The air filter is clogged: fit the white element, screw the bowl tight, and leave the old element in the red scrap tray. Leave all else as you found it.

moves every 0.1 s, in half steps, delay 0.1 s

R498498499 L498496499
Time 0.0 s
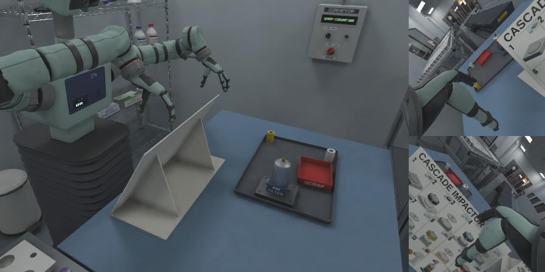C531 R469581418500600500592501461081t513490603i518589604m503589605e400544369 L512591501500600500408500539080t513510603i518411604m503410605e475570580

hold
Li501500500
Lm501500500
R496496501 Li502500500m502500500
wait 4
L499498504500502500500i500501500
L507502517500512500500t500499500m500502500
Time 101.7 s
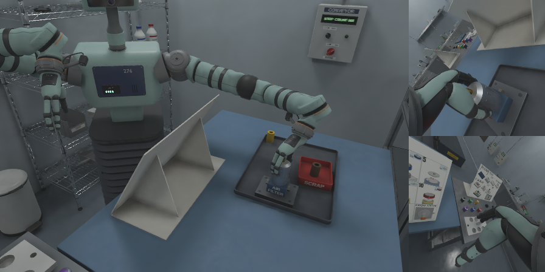C531 R408581408500600500518500402081t513490603i518589604m503589605e329544439 L564625416500600500575500566053t513493605i520427606m505428606e544586491

L496496501500496500500m501499500
L498496501500480500500
L499496504500460500500
L499496504500430500500
L497496503500406500500
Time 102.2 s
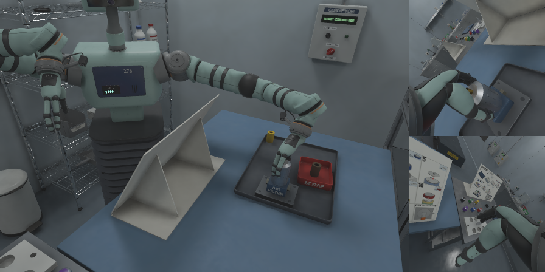C531 R408581408500600501518501402081t513490603i518589604m503589605e329544439 L564625416500600501550499587059t513497605i520424606m506425606e548586501

L497494503498396499500
L495494503498394499500
L493496502498394501500
L496496501496394499500
L498496499498394499500
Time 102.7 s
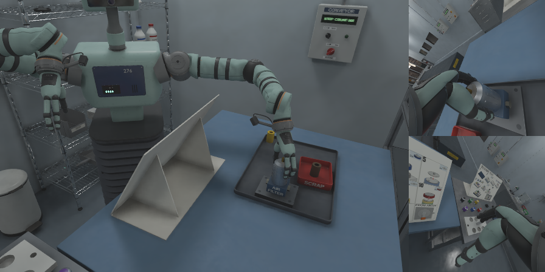C531 R408581408500600501518501402081t513490603i518589604m503589605e329544439 L563625417500600501453499588059t513497605i520424606m506425606e551576511

L500496500498394499500
L499494502501394498500
L498494501501394498500
L496494501501394498500
L496494501503398497500t500499500i500501500m500503500e460502409
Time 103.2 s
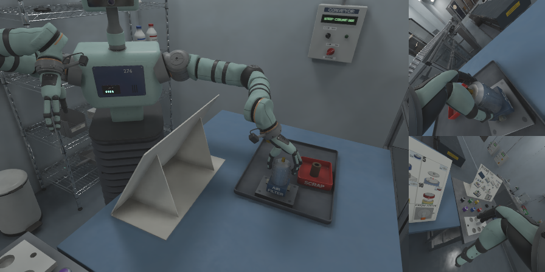C531 R408581408500600500518500402081t513490603i518589604m503589605e329544439 L564625416499600498400499507059t513497605i520424606m506425606e546580494

L498494501503420497500t500493500i500507500m500508500
L498494501502446499500t500490500i500510500m500512500
L497494503502472499500t500490500i500510500m500507500
L497494503t500496500i500502500m500501500
Lt501495499m499504498
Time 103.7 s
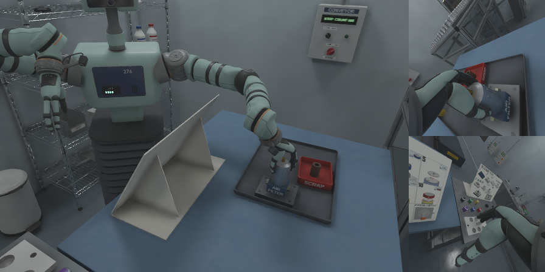C531 R408581408500600500518501402081t513490603i518589604m503589605e329544439 L564625416500600500407500463045t513491605i521433606m506433606e541578483

Lt501487498i499504499m499508497
L498496501500502500500t502480497i499509499m499511497
L498496501500514500500t502478496i499510498m500512497
L497496503500530500500t502475495i499513498m500515496
L499496504500544500500m500515496
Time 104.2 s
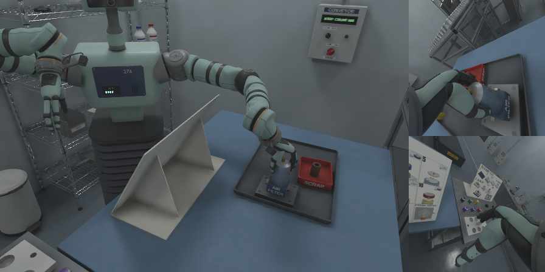C531 R408581408500600501518501402081t513490603i518589604m503589605e329544439 L563625416500600500403500474043t514489605i520433605m505434605e542579486

L499496502500554500500
L498496501500558500500t501475494
L498496501499556502500
L498496501499548502500
L498496501498540499500
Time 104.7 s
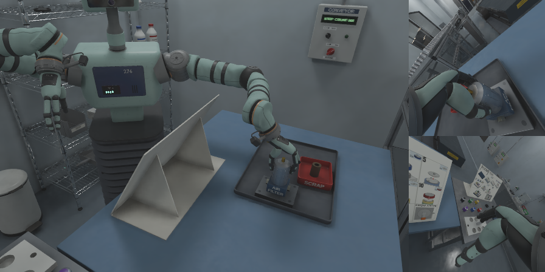C531 R408581408500600500518501402081t513490603i518589604m503589605e329544439 L564625416500600500403500525042t514489604i520434605m505435605e548579497

L498496501498534499500
L497496503500532500500
L497496503500534500500
L498496501500534500500
L498496501500534500500t499475495
